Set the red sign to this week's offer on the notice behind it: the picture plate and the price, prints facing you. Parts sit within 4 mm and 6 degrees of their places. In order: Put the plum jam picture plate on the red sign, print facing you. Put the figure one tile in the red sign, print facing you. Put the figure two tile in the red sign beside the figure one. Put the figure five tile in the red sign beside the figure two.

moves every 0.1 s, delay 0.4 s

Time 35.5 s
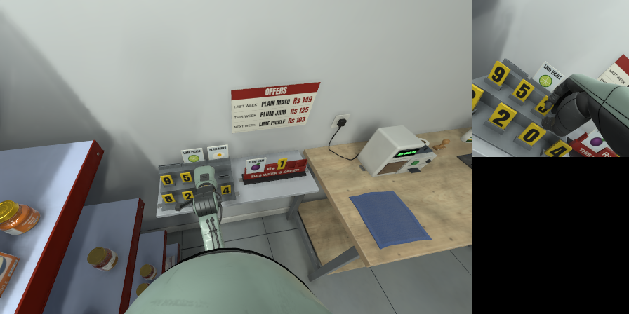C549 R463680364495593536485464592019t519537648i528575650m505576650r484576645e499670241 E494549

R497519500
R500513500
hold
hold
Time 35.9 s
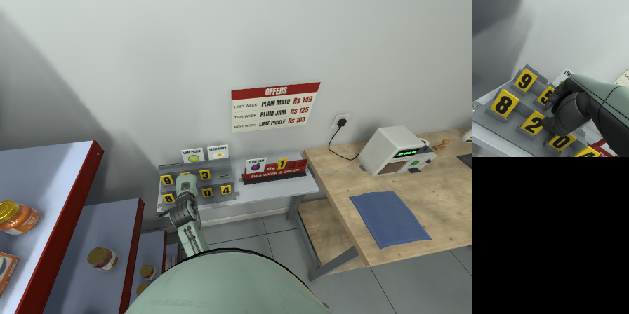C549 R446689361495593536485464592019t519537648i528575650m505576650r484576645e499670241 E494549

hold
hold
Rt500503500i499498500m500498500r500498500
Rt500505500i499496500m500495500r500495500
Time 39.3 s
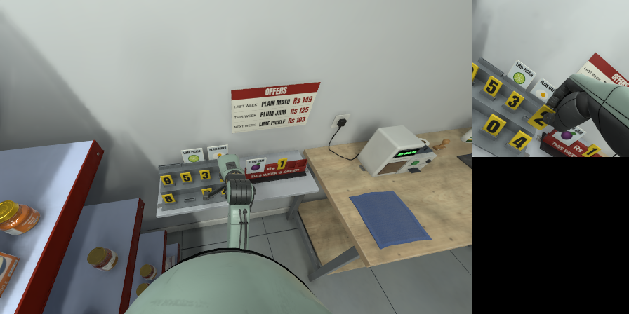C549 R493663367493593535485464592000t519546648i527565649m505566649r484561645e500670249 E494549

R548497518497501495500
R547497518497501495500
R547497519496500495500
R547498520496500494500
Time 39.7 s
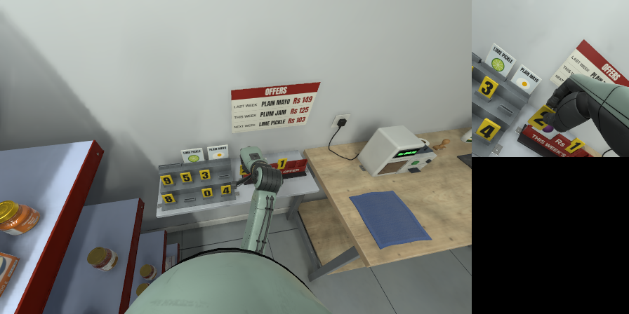C549 R512662374496594534484466593000t519546648i527565649m505566649r484561645e506667262 E494549

R547499520496501494500
R546500520497501495500
R546501521497500495500
R544503522498500496500
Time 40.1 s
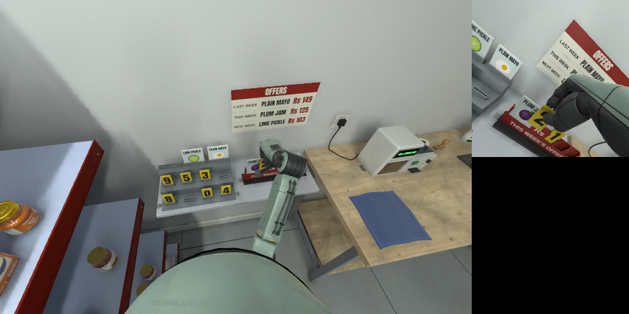C549 R536661383502596528482473595000t519546648i527565649m505566649r484561645e515662275 E494549

R540507522499501497500t501516495
R531511521499501498500
R519513517
R508512510
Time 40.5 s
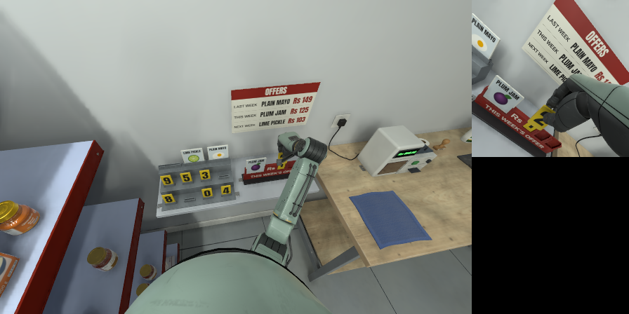C549 R558661392510597522480480596000t519546648i527565649m505566649r484561645e526655287 E494549

R500510504
R498505501501500499500
hold
hold
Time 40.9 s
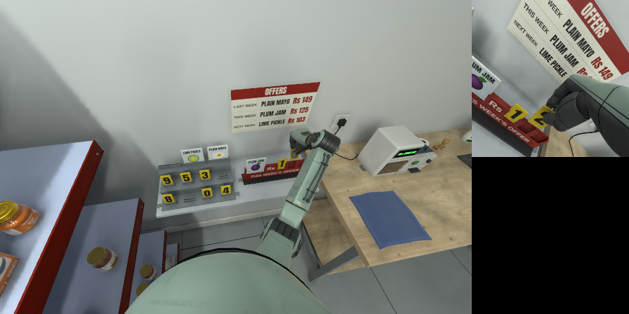C549 R572666401512597520480483596000t519546648i527565649m505566649r484561645e533647294 E494549

hold
hold
R499502500499499499500
R498505499498498499500
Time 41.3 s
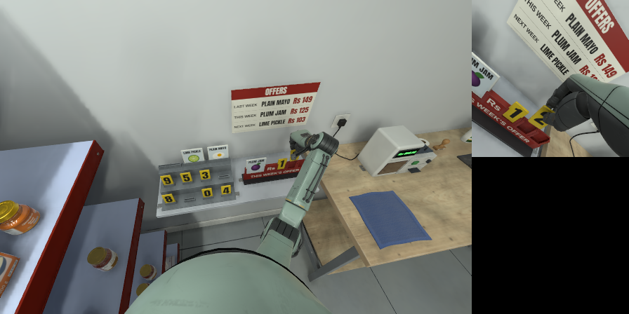C549 R573668402513597520480483596000t519546648i527565649m505566649r484561645e533648294 E494549

R499506499498499499500
R500505500
R499504501
R499503502
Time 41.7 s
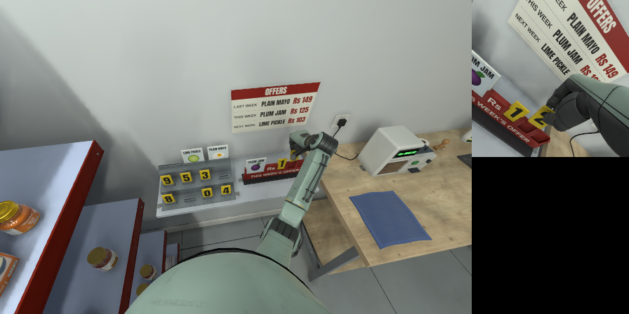C549 R572669402513597519479484596000t519546648i527565649m505566649r484561645e533648294 E494549

R499501503
R499500504
R499501503
R498502502
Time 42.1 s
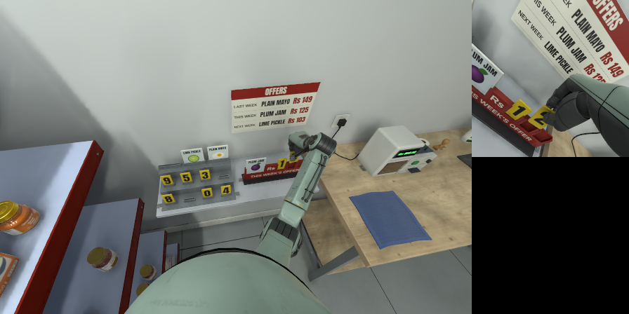C549 R572671402514597518478485596000t519546648i527565649m505566649r484561645e533648294 E494549

R498502500
R498502499500500501500
R499501500499500503500
R503502500499500506500t500516494m501496499
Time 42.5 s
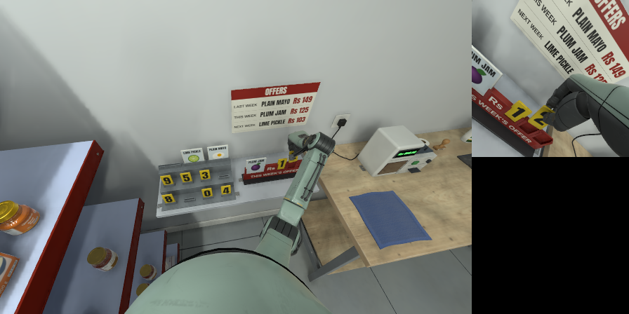C549 R572672403514597518478485596000t519546648i527565649m505566649r484561645e533647295 E494549

R505502501499501508500
R506504500499501507500
R506503500499501506500
R504503500499501505500
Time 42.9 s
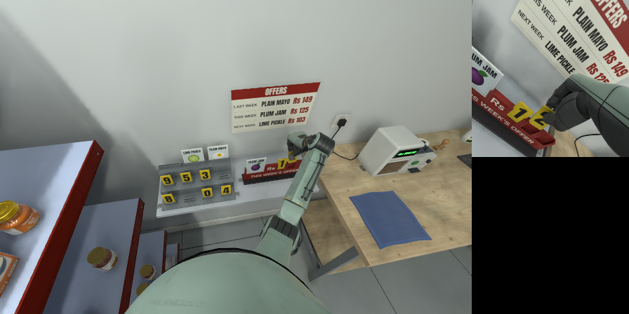C549 R571673403511598517479485597000t519546648i527565649m505566649r484561645e533647295 E494549

R503504500499501504500
R503505500500501503500
R502505500
R501506500500500500500
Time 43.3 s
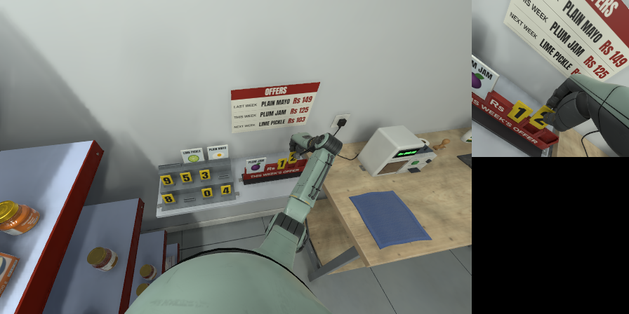C549 R573674403501599516482485597000t519547648i527565649m505566650r484561645e537644297 E494549

R500505500
R499505500
R499506500
R500506500
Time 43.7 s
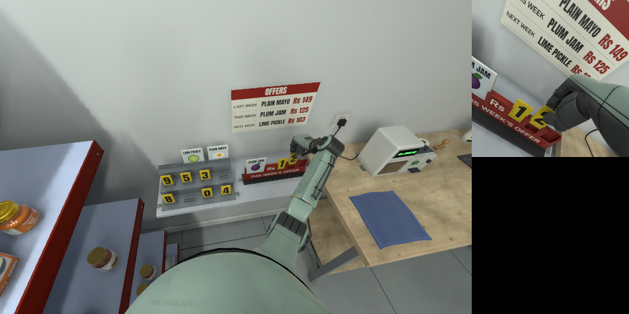C549 R574676403497599515483484597000t519547648i527565649m505566650r484561645e538643297 E494549

R500505500
R500505500
R500505500
R500506500
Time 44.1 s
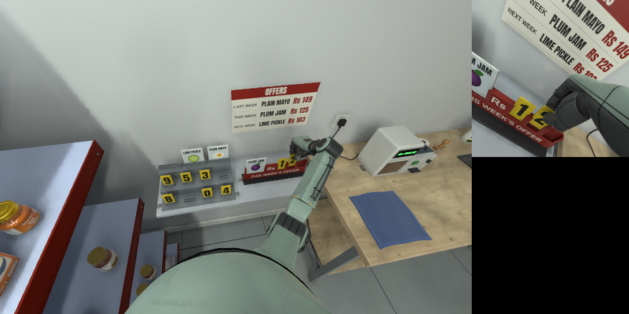C549 R574679403497599515483485597000t519547648i527565649m505566650r484561645e538644297 E494549

R500506500
R500506500
R500505500
R500504500
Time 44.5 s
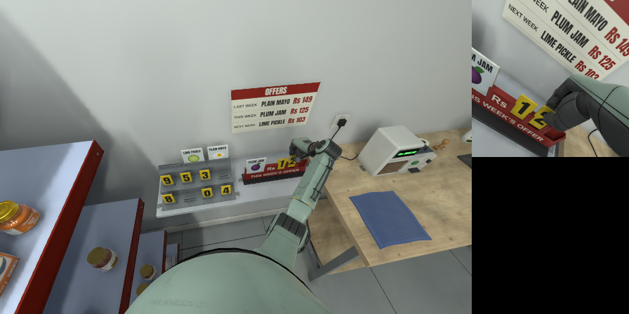C549 R574681403497599515483485597000t519547648i527565649m505566650r484561645e538644296 E494549

hold
hold
R499501500t501511496i500494498m500497498
Rt500502500i500499500m500499500
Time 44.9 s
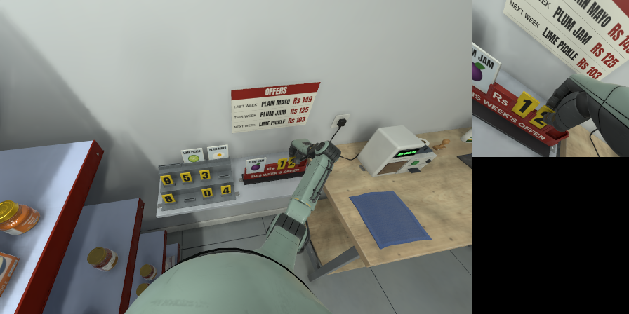C549 R574684403497599515483485597000t519547648i527565649m505566650r484561645e537644296 E494549

Rt500499500i500501500m500501500
Rr500501500
Rt500499500i500501500m500501500r500502500
Ri500501500m500501500r500502500
Rt500497500i500504500m500504500r500504500
Rt501492500i500507500m500507500r500509500
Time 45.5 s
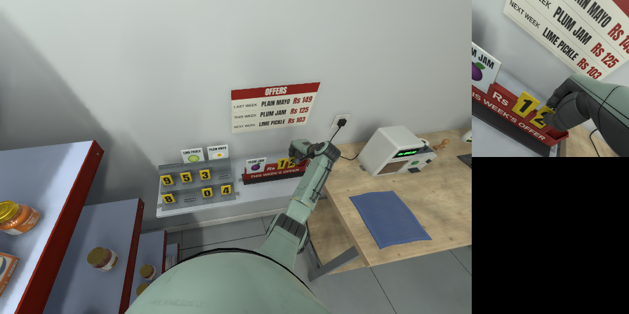C549 R574684403497599515483485597003t519545649i527567650m505567650r484561645e537644296 E494549

Rr500512500
Rt501496500
Rt500499500
hold
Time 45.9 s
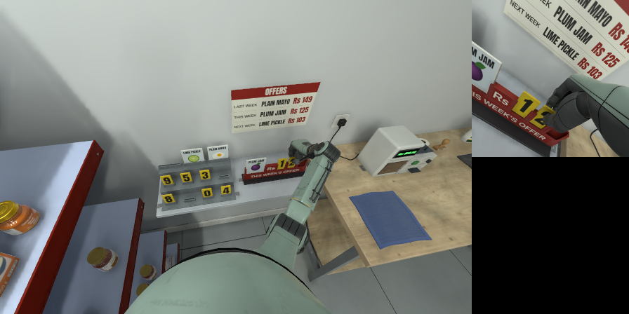C549 R574684403497599515483485597008t519543649i527570650m505570650r484565645e537645296 E494549

R500497500
R500491500
R498483500
R493472498
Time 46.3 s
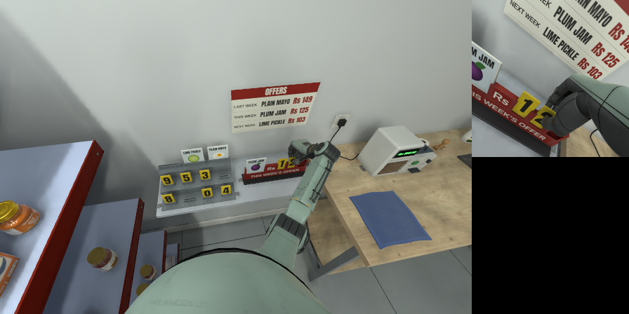C549 R574684403497599515483485597019t519537649i527575650m505575650r484576645e537645296 E494549

R484467496501500500500
R469472494502500501500
R455481491503500501500
R449489490504500501500
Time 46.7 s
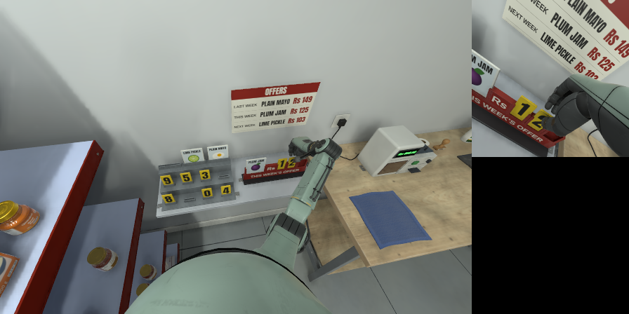C549 R573679403497599515483485597019t519537649i527575650m505575650r484576645e537644296 E494549

R447495490505500501500
R447500489506499502500
R447502489507499502500
R447503489507500502500
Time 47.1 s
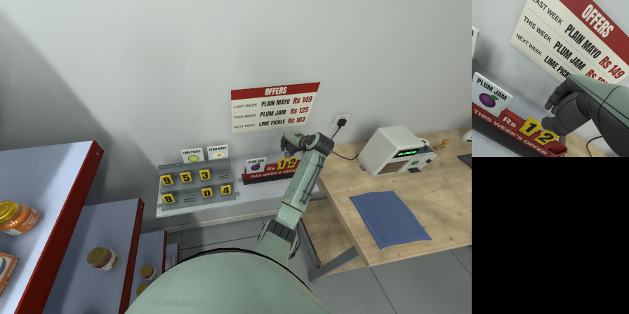C549 R558667400497598520484480597019t519537649i527575650m505575650r484576645e531649293 E494549

R447503489506500502500
R447503489505500501500
R448503490504500501500
R448503490503500501500
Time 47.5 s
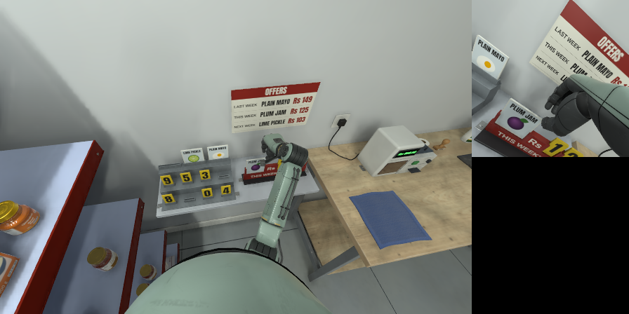C549 R534667396495596529484470594019t519537649i527575650m505575650r484576645e518659283 E494549

R448502490
R447502490501499501500
R447503490
R448503490
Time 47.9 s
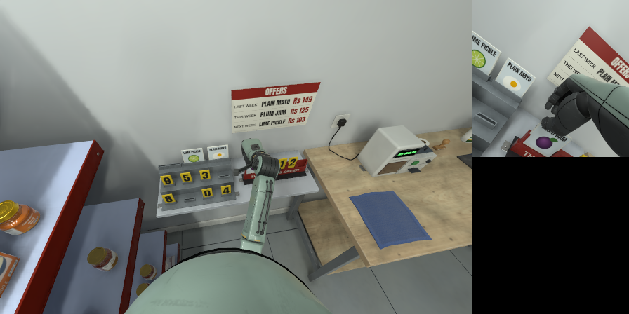C549 R514668392495593536485464592019t519537649i527575650m505575650r484576645e507665271 E494549

R448502490
R447503490
R447504491
R448505491
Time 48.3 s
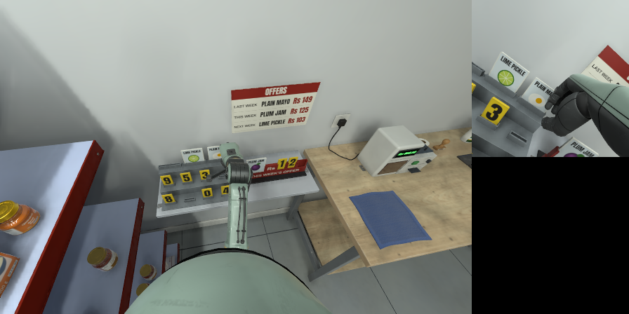C549 R487669387494593537485462591019t519537649i527575650m505575650r484576645e500667264 E494549

R449508490
R453511491
R460515493
R474520495
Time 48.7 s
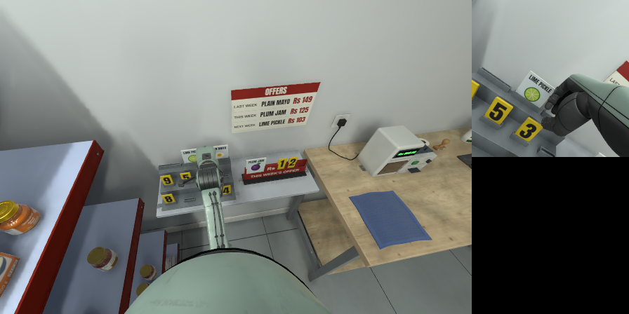C549 R466670384494593537485462591019t519537649i527575650m505575650r484576645e495668261 E494549

R488523497
R497519499
R500513500
hold
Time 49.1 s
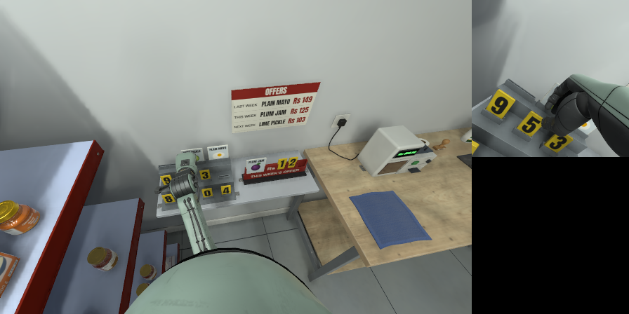C549 R446675380494593537485462591019t519537649i527575650m505575650r484576645e491668260 E494549

hold
hold
Rt500501500m500499500
Rt500505500i500497500m500495500r500496500
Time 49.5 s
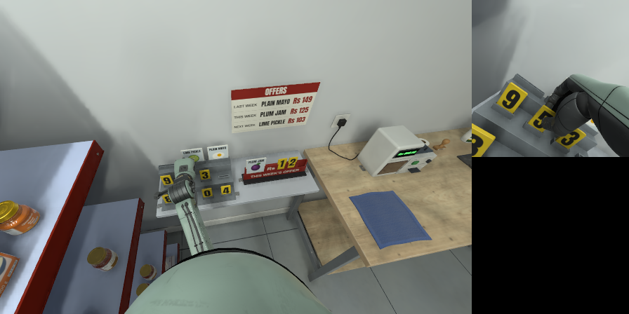C549 R442683379494593537485462591019t519537649i527575650m505575650r484576645e491668257 E494549

Rt500505500i500496500m500495500r500495500
Rt500505500i500496500m500494500r500495500
Rt500505500i500495500m500494500r500495500
Rt500504500i500495500m500494500r500495500
Ri500495500m500494499r500495500
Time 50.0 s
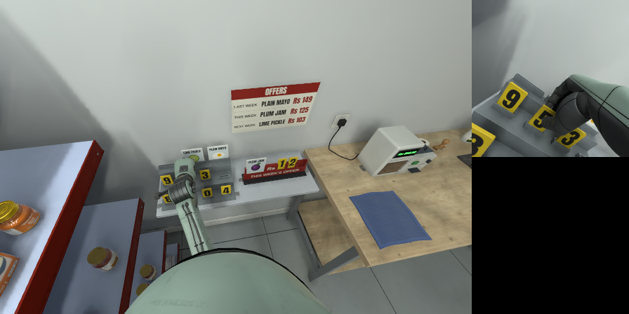C549 R442684379494593537485462591014t519540649i527573650m505572650r484574645e491668257 E494549

R500501500t500499500i500495500m500500499r500495500
R500501500t500503499i500498500m500498499r500495500
Rt501510497i500497498m500496498r500495500
Rt502517495i500494497m500494498
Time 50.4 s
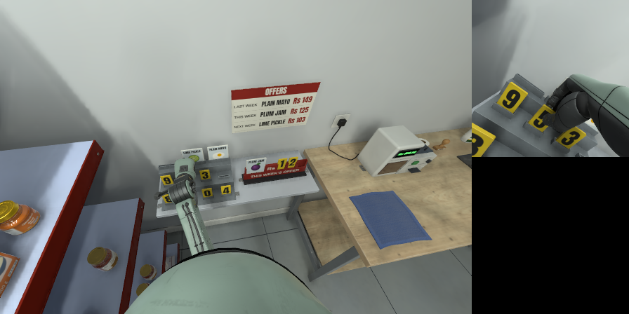C549 R442684379494593537485462591004t519544649i527567650m505566651r484567645e491668257 E494549

Rt502520493i499491496m501493497
Rt502518494
R500495500m501492497
R500488500i500490496
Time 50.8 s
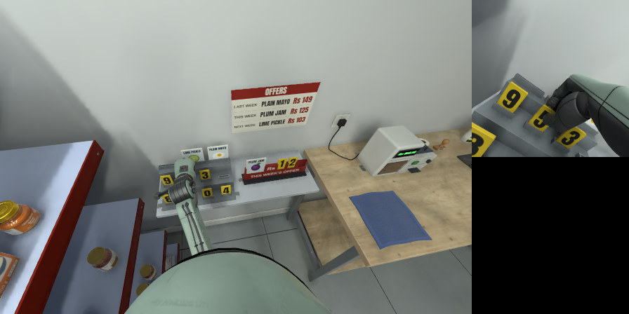C549 R442684379494593537484462591002t519545649i527566650m505565650r484561646e491668257 E494549

R501483496
R503481489
R511482482
R521483478
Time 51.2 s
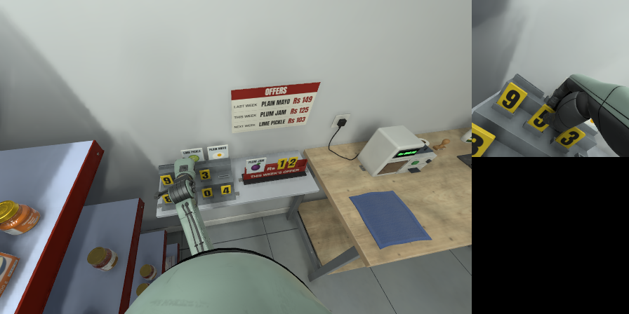C549 R442683379494593537484462591001t519546649i527566650m505565651r484560646e491668257 E494549

R533486485
R543490497
R549493506
R551493510
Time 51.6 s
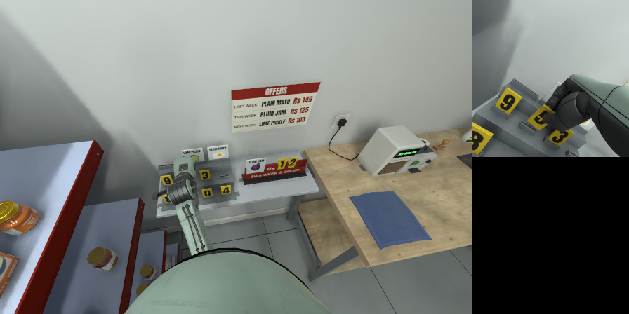C549 R446674373493592537485462591000t520546649i527565649m505564650r484560646e492669255 E494549

R550494511
R550494510
R551493510
R551493510
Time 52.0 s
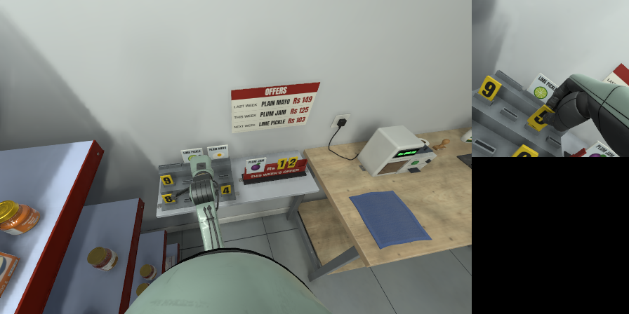C549 R465670372493592537484462591000t520546649i527565649m505564650r484560645e496669251 E494549

R550494510
R550494511
R550494510499501499500
R550493510499501498500
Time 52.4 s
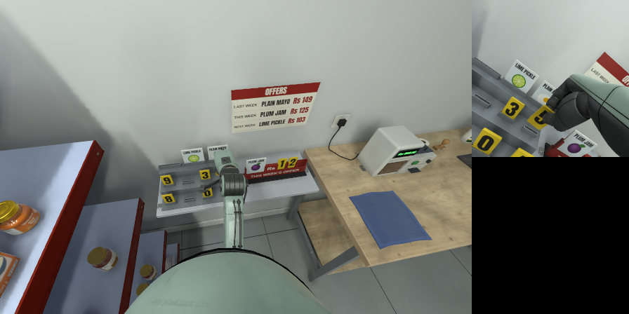C549 R488667377493592537484462591000t520546649i527565649m505564650r484560645e499669254 E494549

R550493510498501497500
R550493511497500497500
R550494511497500496500
R549494511497501495500
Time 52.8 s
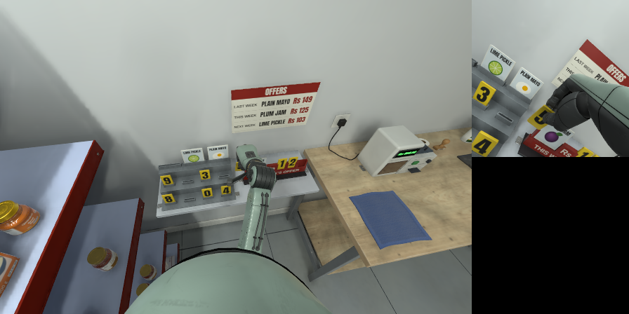C549 R510664381494593537485463591000t520546649i527565649m505564650r484560645e504668261 E494549

R549493511496501495500
R549492510496501495500
R549493511496501495500
R549495512496500495500
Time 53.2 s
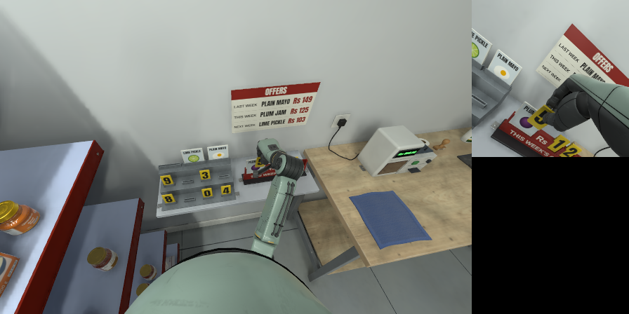C549 R533662385498594533483467593000t520546649i527565649m505564650r484560645e513664272 E494549

R549496513496500495500
R549498514496501495500
R547503516497501495500
R544508519498500496500
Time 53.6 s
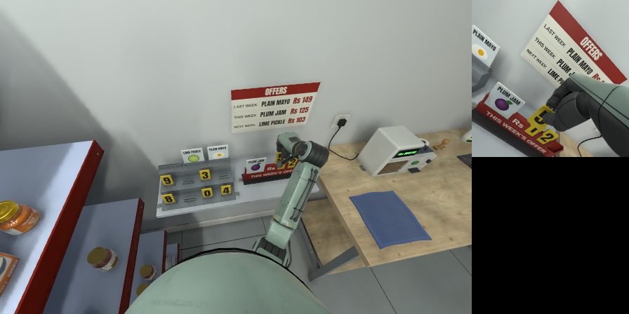C549 R556659390505596527481474595000t520546649i527565649m505564650r484560646e524657283 E494549

R535514520499500497500t500518494i499492497
R522519520
R510519514
R502515507
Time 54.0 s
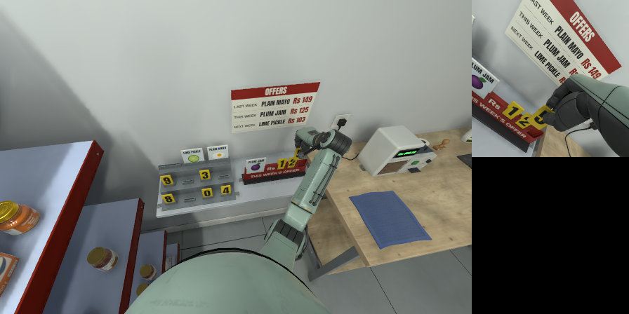C549 R575659395510597522480481596000t520546649i527565649m505564650r484560645e536648293 E494549

R498508503
hold
hold
R500500500
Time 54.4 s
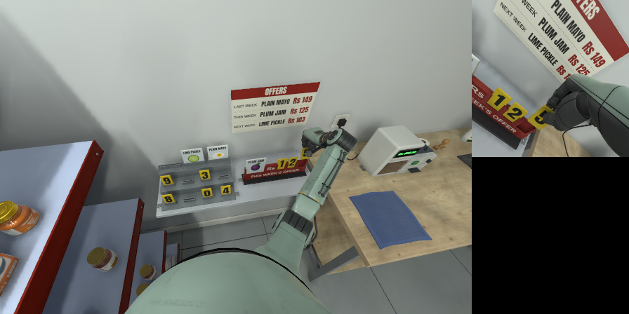C549 R587667403512597520480483596000t520546649i527565649m505564650r484560646e541641297 E494549

hold
R500502500499498498500
R499504500498495497500
R499504500498493497500
R499505500
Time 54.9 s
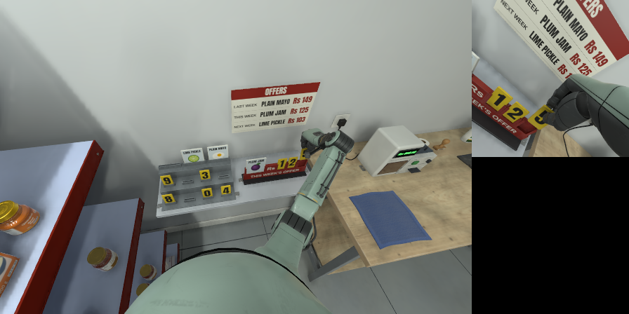C549 R586668404513597521480482596000t520546649i527565649m505564650r484560646e541641297 E494549

R500505500
R499504501
R499502503
R499501504
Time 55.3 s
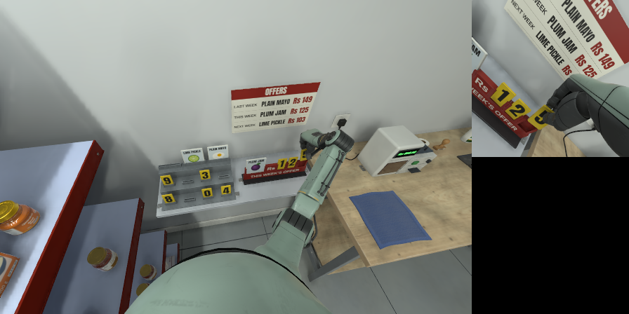C549 R586670404515597519473485595000t520546649i527565649m505564650r484560646e542640298 E494549

R499500504
R498501502
R497502500
R497502499
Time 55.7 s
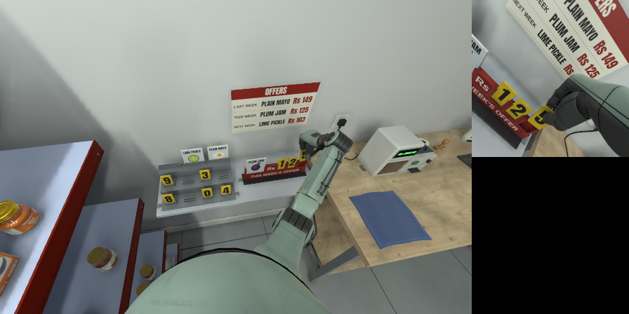C549 R586672405515597519472485595000t520546649i527565649m505564650r484560646e542640299 E494549

R498501500499500502500
R501502501499500505500
R505502501499500507500
R507503500499501507500
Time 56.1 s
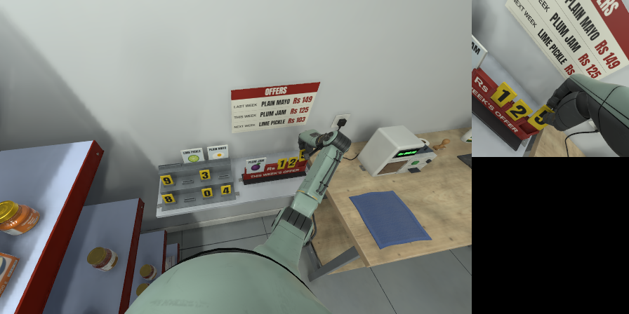C549 R585672406515597519472486595000t520546649i527565649m505564650r484560646e541640299 E494549

R506503500499501507500
R504503500499501506500
R504503500499501504500
R503505500500501503500
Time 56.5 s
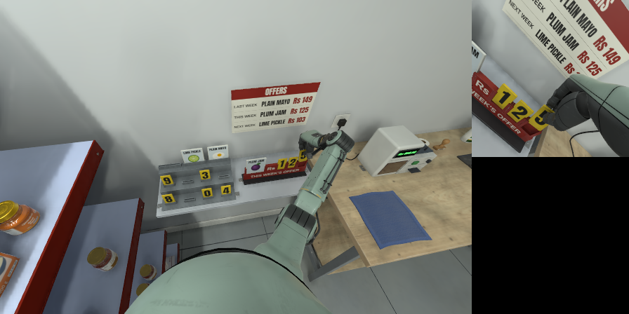C549 R586673406509598518473485595000t519546649i526566650m505564650r484560646e543638300 E494549

R502505500
R501505500
R500505500
R500505500
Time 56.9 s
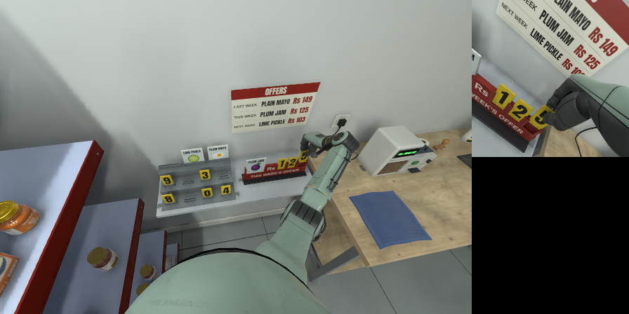C549 R588675406500599516476484596000t519546649i526566649m505564650r484560646e547634302 E494549

R500505500
R500505500
R500506500
R500506500
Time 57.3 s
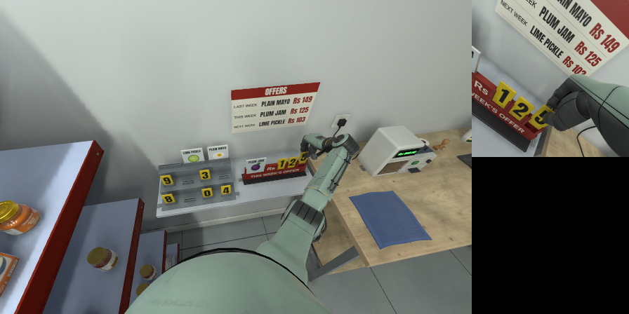C549 R588678406499599516477484596000t519546649i526565649m505564650r484560646e547634302 E494549

R500505500
R500505500
R500505500
R500506500
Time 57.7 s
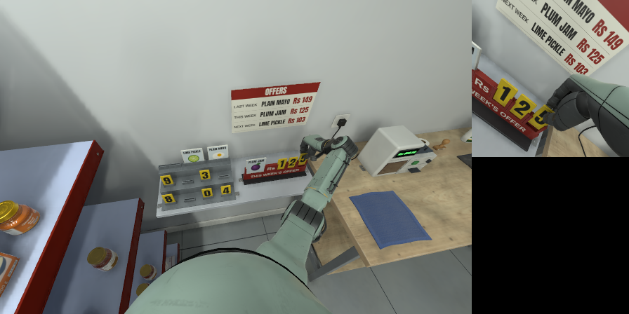C549 R588680406499599516477484596000t519546649i526565649m505564650r484560646e547634301 E494549

R500506500
R500504500
R500502500
Rt499517493i500492497
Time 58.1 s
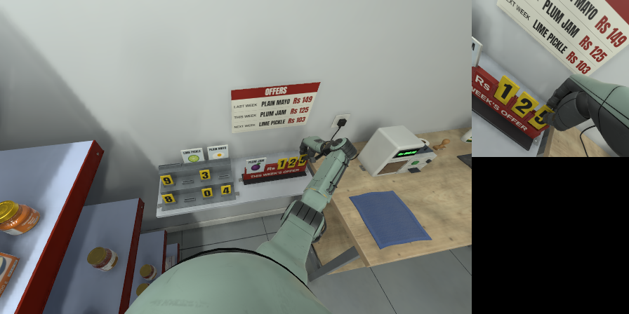C549 R588682406499599516477484596000t519546649i526565649m505564650r484560646e547634301 E494549

hold
hold
Rt500510497i500495498m500496498
Rt500502500i500499500m500499500
Rt500499500i500501500m500501500r500501500
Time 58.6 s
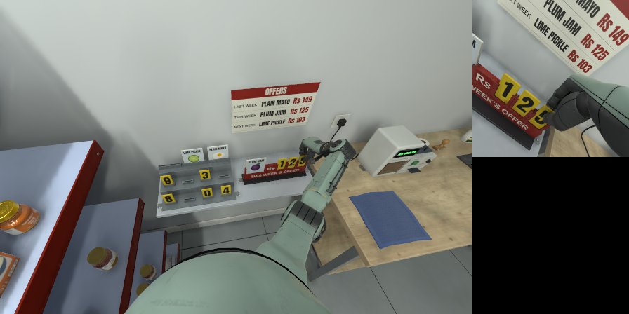C549 R588684406499599516477484596000t519546648i527565649m505564650r484560646e547634301 E494549

hold
Ri500501500m500501500r500502500
Rt500499500i500501500m500501500r500502500
Rt500496500i500504500m500504500r500504500
Rt500492500i500508500m500510499r500509500
Rt500490500i500511500m500511499r500510500
